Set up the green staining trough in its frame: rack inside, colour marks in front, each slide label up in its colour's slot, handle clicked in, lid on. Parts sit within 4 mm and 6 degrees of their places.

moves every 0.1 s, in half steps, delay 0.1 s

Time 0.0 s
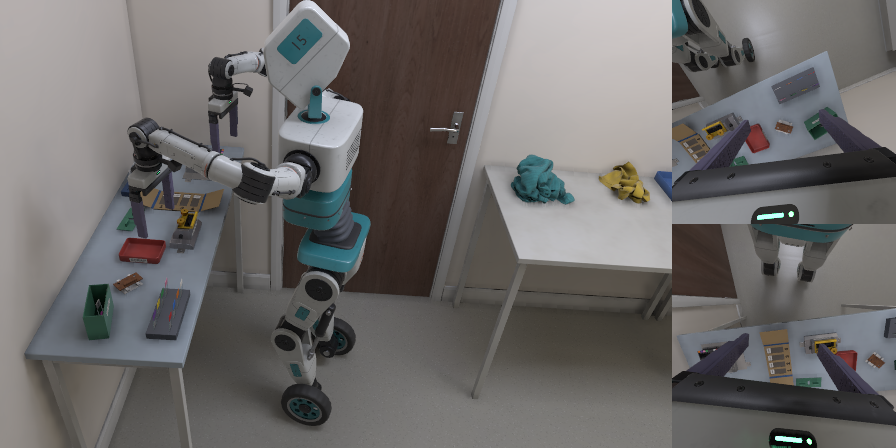C537 R424746674500600500473500404128e453698741 L397743558500600500473500404128e467689532

hold
B500500497
B500500491
B500500482
B500500473
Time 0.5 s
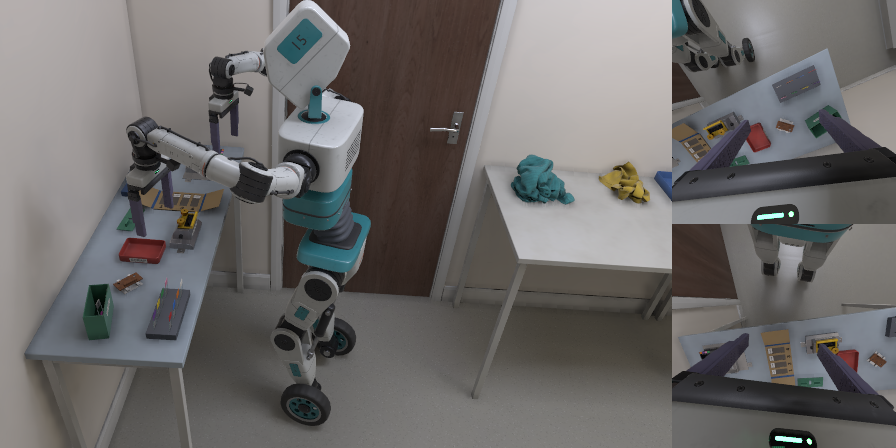C537 R425746676500600500471500404128e454698742 L396743560500600500471500404128e465689533

L499500502 B500500464
R499500502 B500500456
L499500502 B500500448
R501500502 B500500442
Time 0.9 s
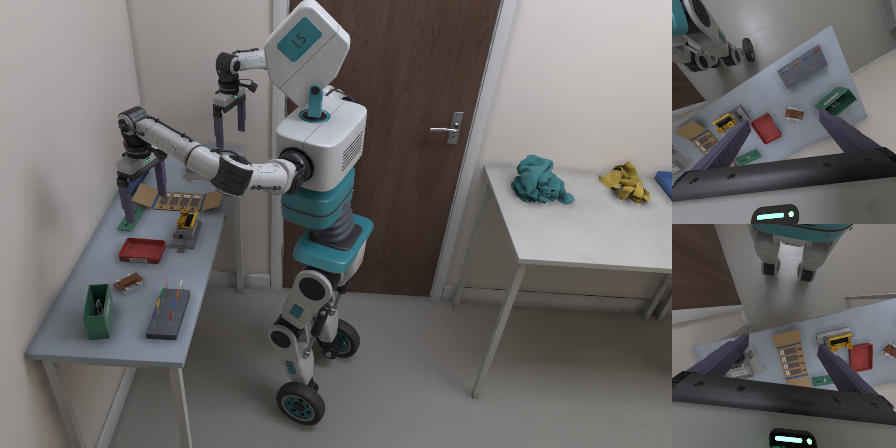C537 R428746687500600500460500408128e464698748 L385743575500600500460500408128e453689539

L499500502 B500500436
B500500431
L499498502 B500500427
B500500424
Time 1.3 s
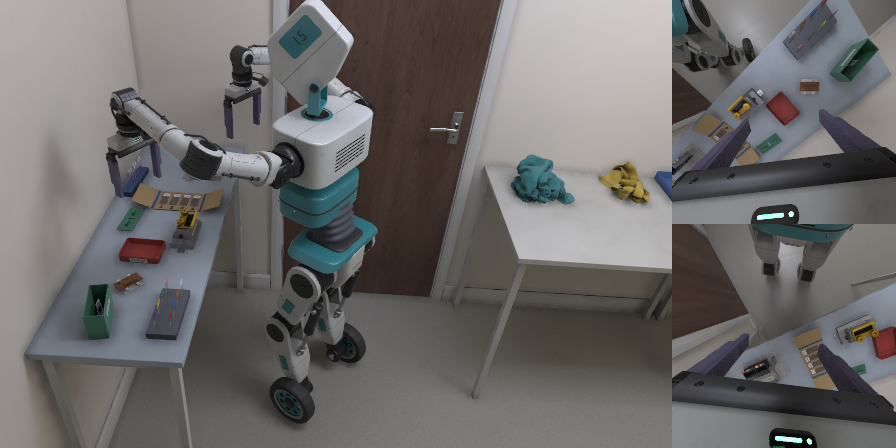C537 R438746704500600500442500419128e484698756 L372743604500600500442500419128e432689554

B500500422
B500500421
B500500421
B500500423
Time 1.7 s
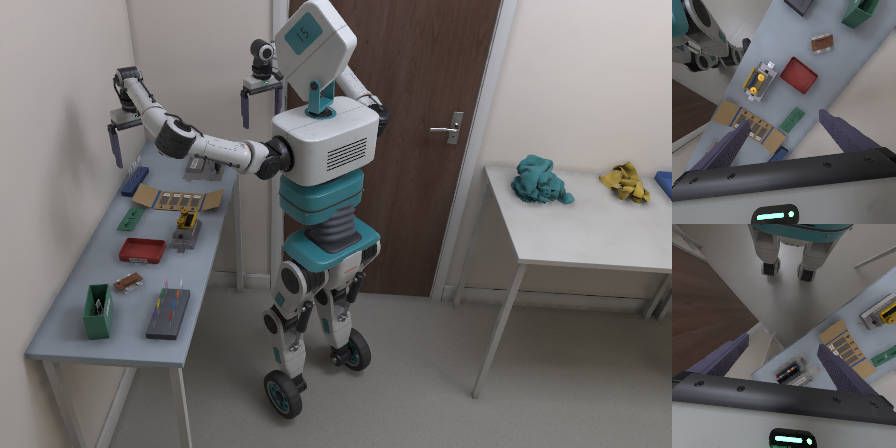C537 R453746721500600500424500435128e510698761 L365743640500600500424500435128e410689577

B500500425
B500500428
B500500432
B500500437
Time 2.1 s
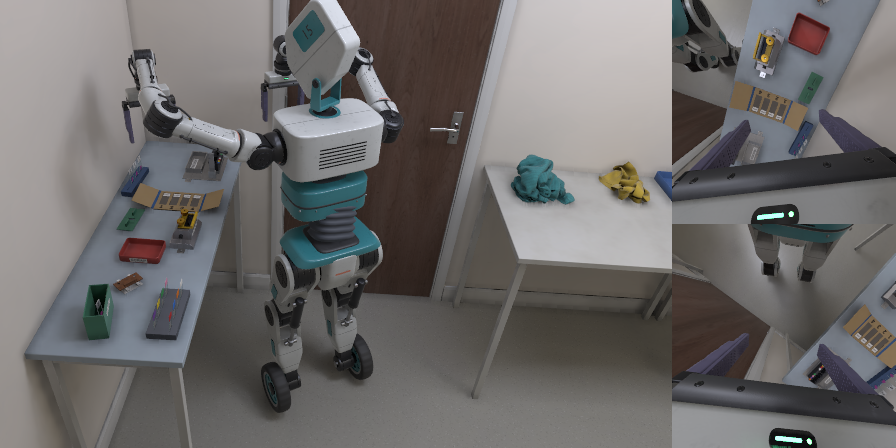C537 R470746734500600500411500454128e536698759 L366743675500600500411500454128e396689603

B500500443
B500500450
B500500458
L499502498 B500500466
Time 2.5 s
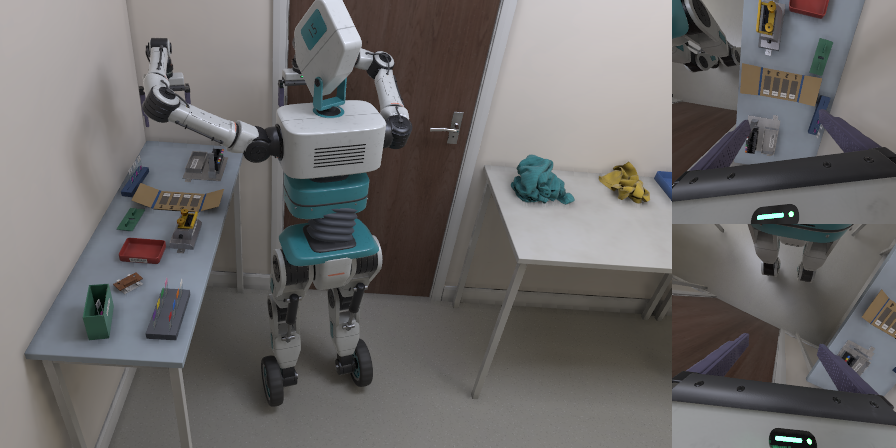C537 R485746740500600500405500470128e555698753 L372743700500600500405500470128e389689626

R498500499 B500500474
B500500483
R498500499 L499500498 B500500492
B495500498
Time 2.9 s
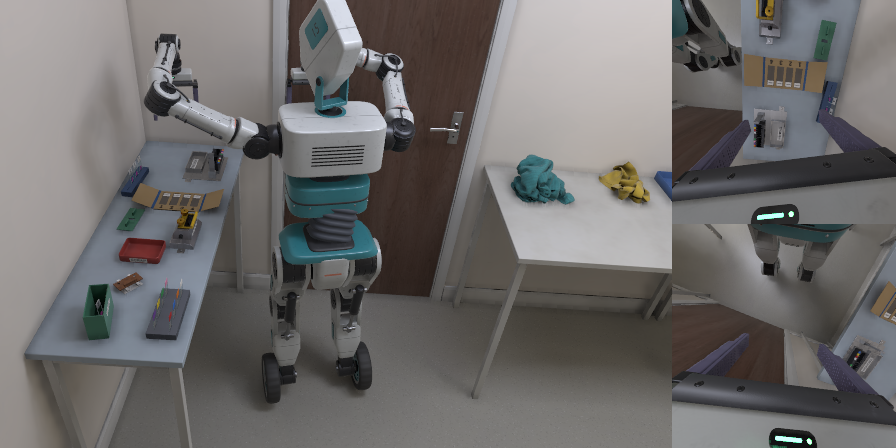C537 R491746742500600500403500477128e563698750 L376743709500600500403500477128e387689636

B483500500
B468500500
L502496494 B455500500
B447500500
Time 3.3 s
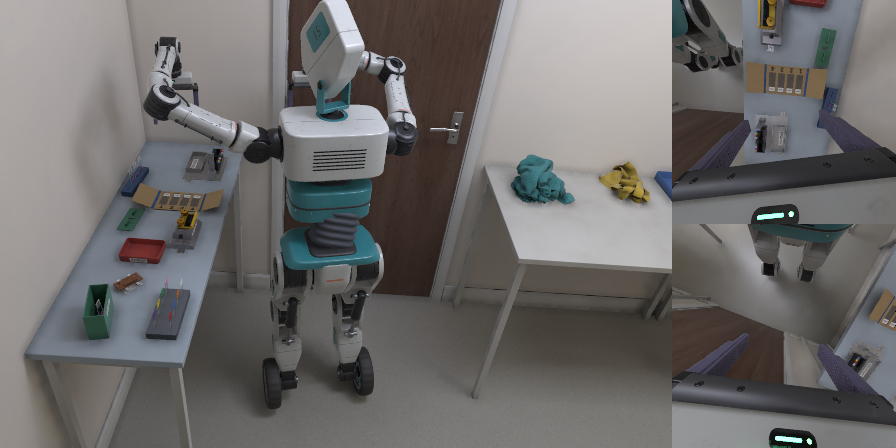C537 R493747733500600500403500477128e565698743 L378743700500600499403500477128e388689629

B443500500
B444500500
B449500500
B459500500
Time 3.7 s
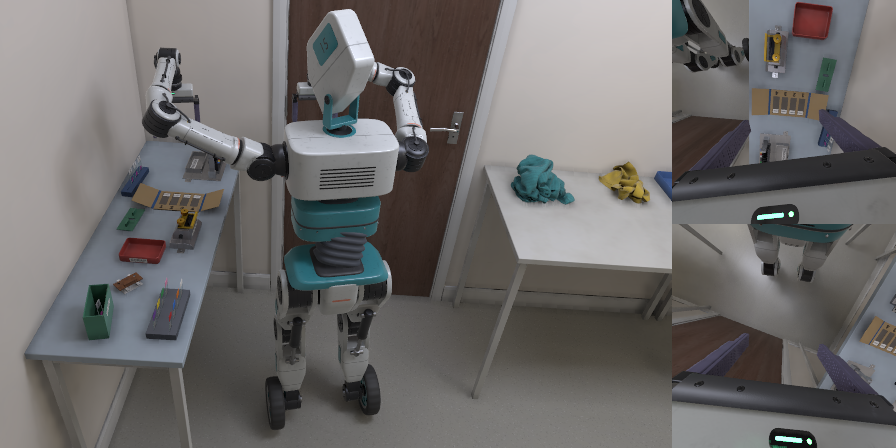C537 R499746708500600500403500477128e570698719 L384743675500600500403500477128e394689605

B471500500
B486500500
B497500501
B502500505
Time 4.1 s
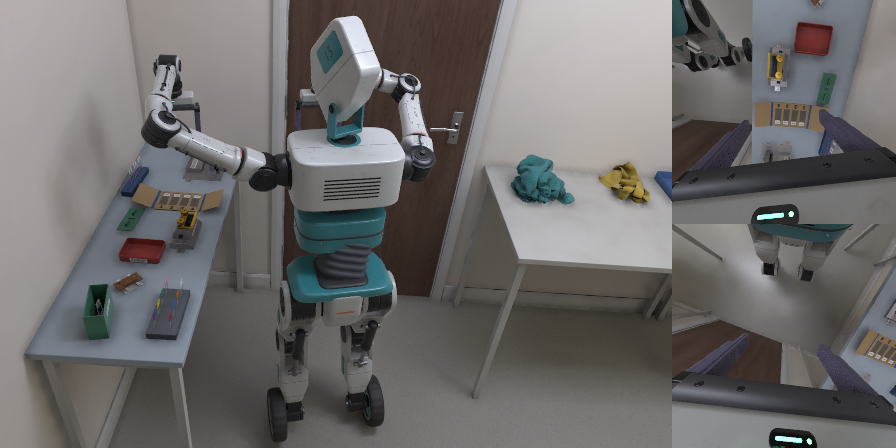C537 R502746697500600500403500477128e574698705 L386743664500600500403500477128e397689592

B501500511
B500500518
B499500523
R498500499 L499500498 B499500528
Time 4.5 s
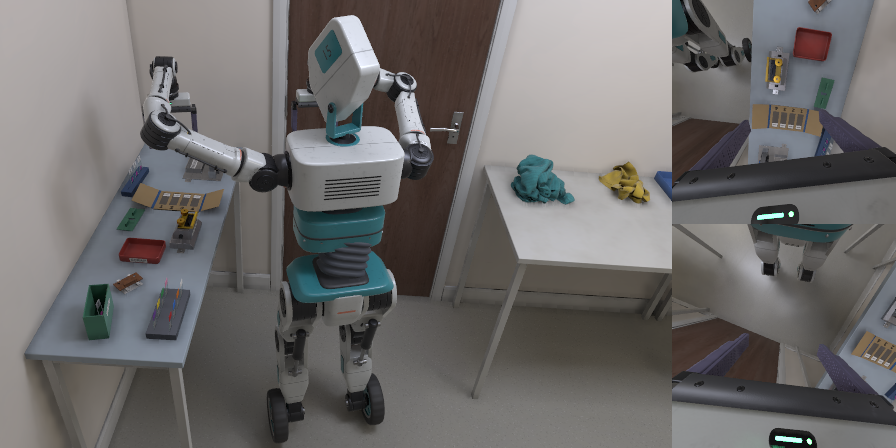C537 R498746697500600500404500473128e570698707 L384743659500600500404500473128e398689588

B500500534
B500500539
B500500544
B500500549
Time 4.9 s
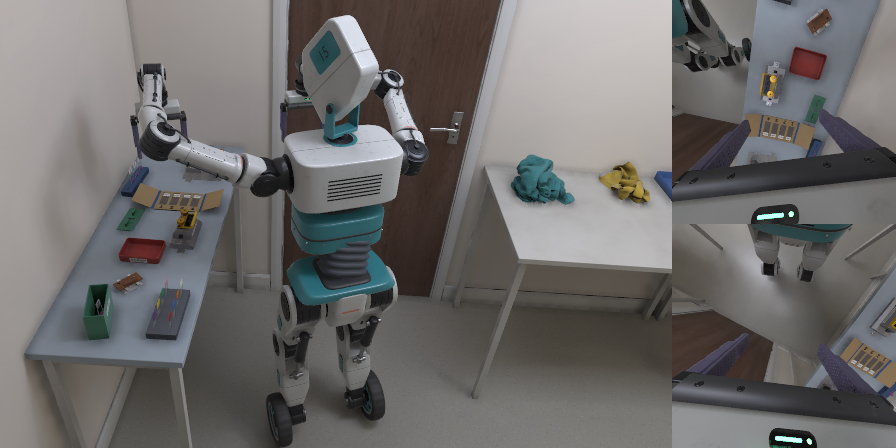C537 R488746693500600500407500463128e560698711 L379743643500600500407500462128e401690575

B500500553
B500500557
B500500561
L501500498 B500500565
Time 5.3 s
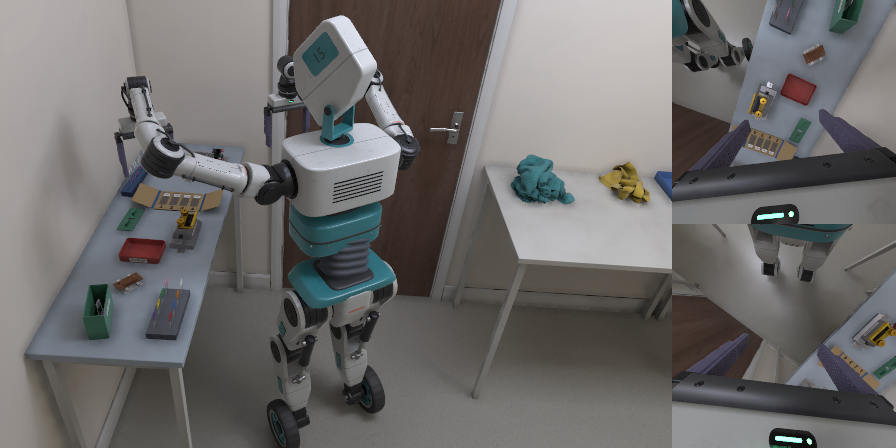C537 R474746686500600500415500447128e542698715 L375743618500600500415500447128e408690555

R499500498 B500500569
B500500572
B500500574
B500500577
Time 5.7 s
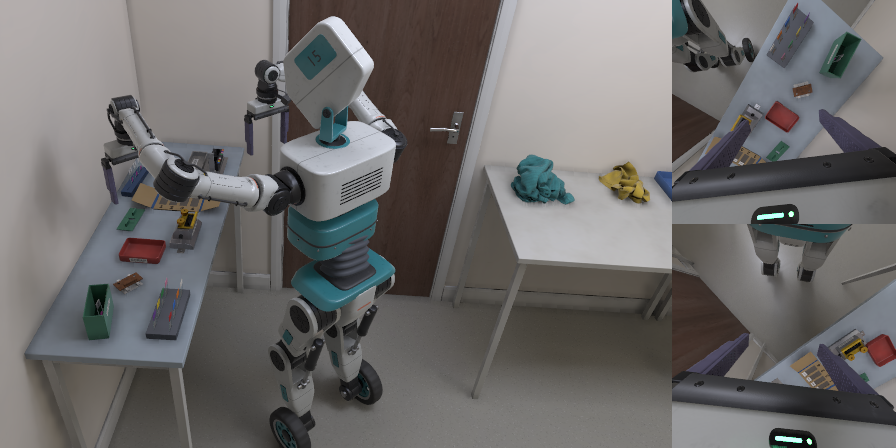C537 R458746672500600500428500430128e519698716 L377743585500600500429500430128e422690531

B500500579
B500500580
B500500581
B500500583
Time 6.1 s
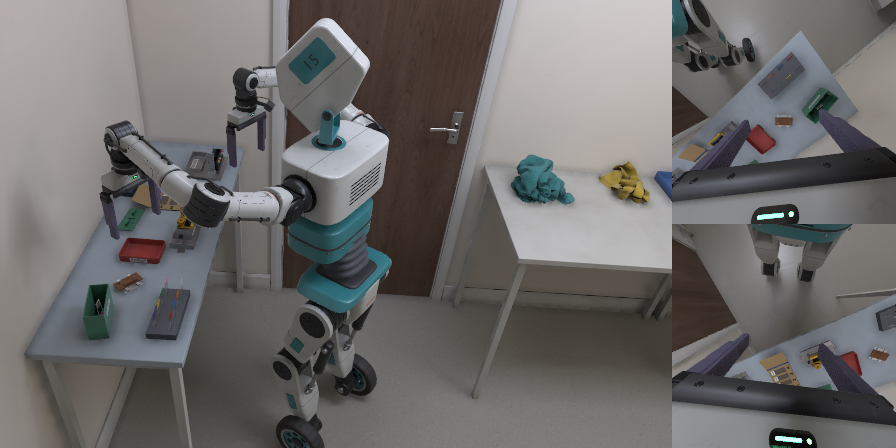C537 R444746654500600500448500415128e493698711 L387743549500600500448500415128e443690508

L501500498 B500500584
B500500583
B500500583
B500500582
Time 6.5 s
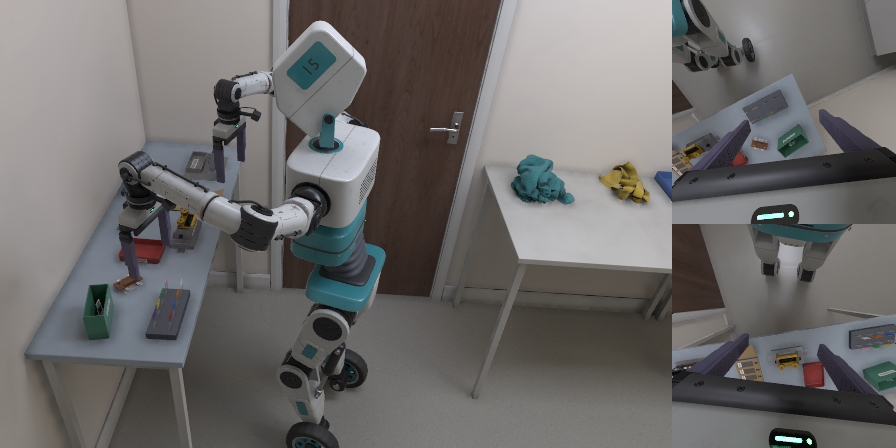C537 R435746631500600500472500404128e467698699 L407743515500600500472500404128e472690490

B500500581
B500500580
B500500578
B500500575
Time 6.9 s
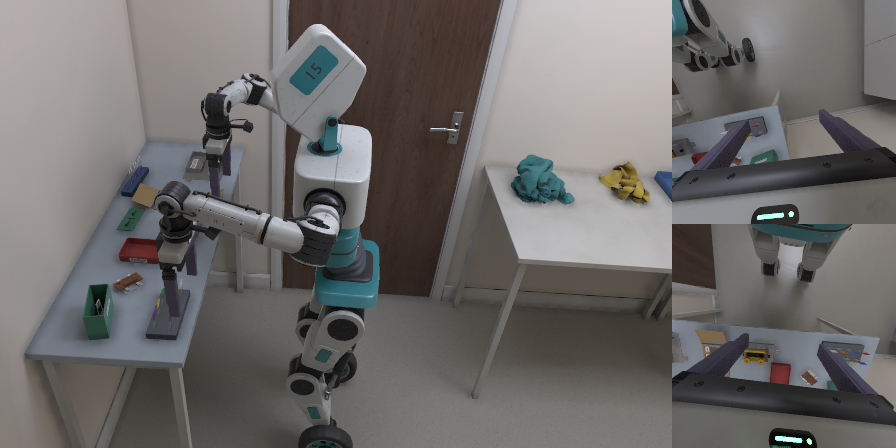C537 R432746608500600500497500400128e446698682 L434743488500600500497500400128e504690480

B500500573
B500500571
B500500567
B500500563
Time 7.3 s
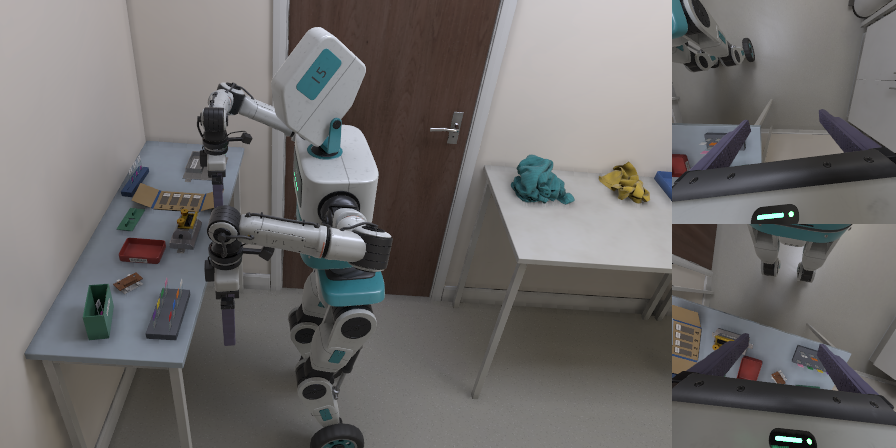C537 R435746587500600500519500402128e431698662 L463743471500600500519500402128e533690479

R499500502 L498498501 B500500559
B500500555
B500500551
B500500547
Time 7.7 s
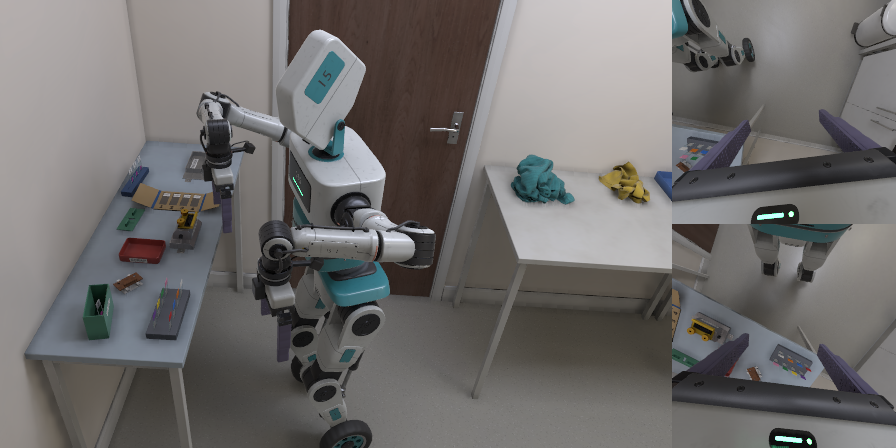C537 R440746571500600500536500407128e423698643 L489743462500600500537500407128e557690483

B500500542
B500500536
B500500531
B500500526
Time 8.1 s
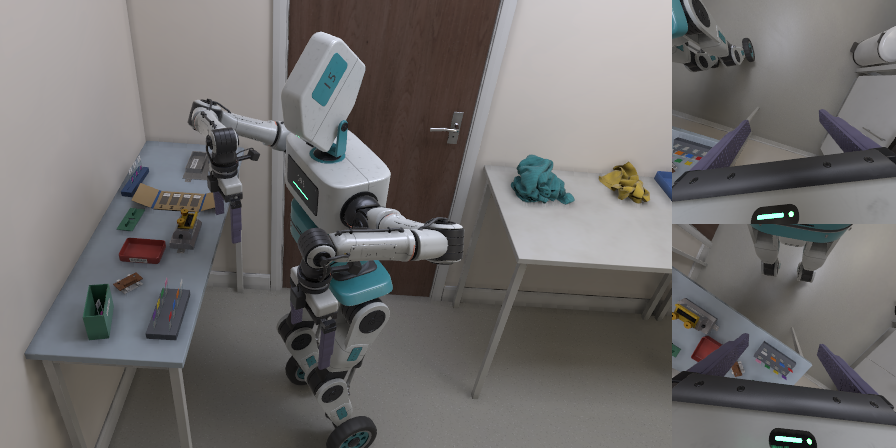C537 R445746561500600500548500412128e419698629 L507743458500600500548500412128e573690488

B500500520
L498500501 B500500514
R498500501 B500500509
hold
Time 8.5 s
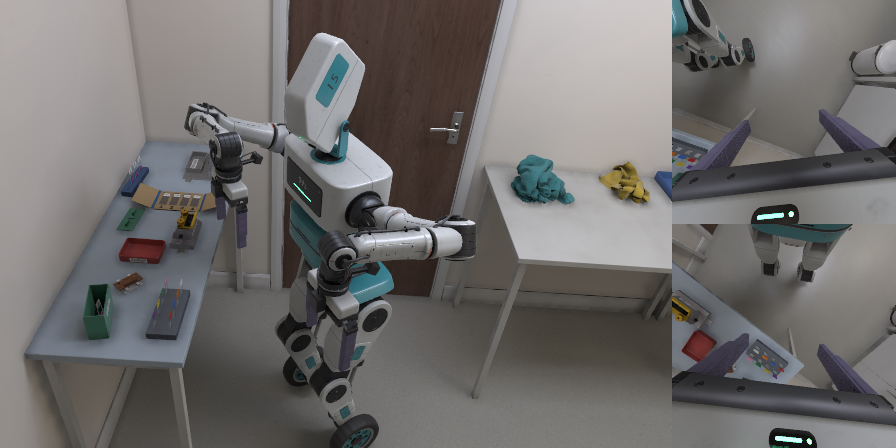C537 R448746556500600500553500415128e418698622 L516743458500600500553500415128e581690491

hold
hold
R491508495499494502460
R482518491498486501460e496502507
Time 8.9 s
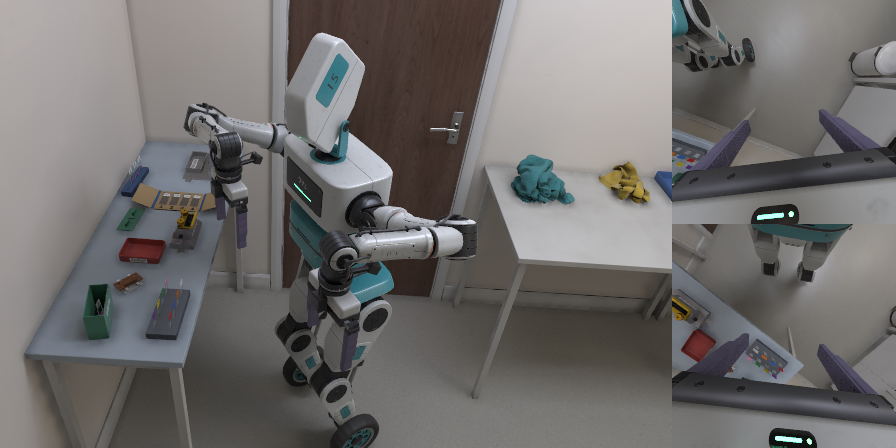C537 R447747556500600500554500416128e417698622 L516743458500600500553500415128e581689492

R470528487496476501460e494500515
R461536483493468504500e490512514
R456540479493466504460e485528510
R456542479493466504460e485530508
